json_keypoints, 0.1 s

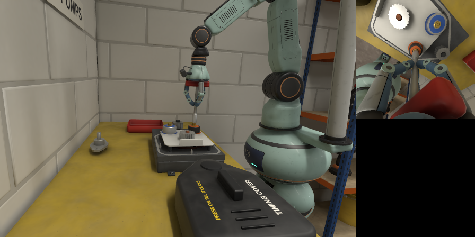R 332 -40 1060, 0 0 -100, 13 -99 0, 6, tips 0 -12 146, 9 5 146, -10 5 145. Base. Camera 555 743 1161, -19 -96 -21, -98 18 5
{"arm": {"points": [331.8, -40.3, 1179.6, 330.4, -27.2, 1059.6, 333.8, -52.9, 1059.6], "thumb": [0.0, -11.7, 145.9], "index": [8.6, 5.0, 145.5], "middle": [-9.8, 5.4, 145.1]}, "base": [0.0, 0.0, 0.000]}

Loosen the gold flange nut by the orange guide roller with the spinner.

{"arm": {"points": [331.7, -40.2, 1180.6, 336.5, -28.4, 1060.6, 327.6, -51.7, 1060.6], "thumb": [0.0, 7.3, 134.8], "index": [-9.3, -7.6, 132.5], "middle": [10.1, -6.9, 130.2]}, "base": [0.1, 0.0, 0.000]}
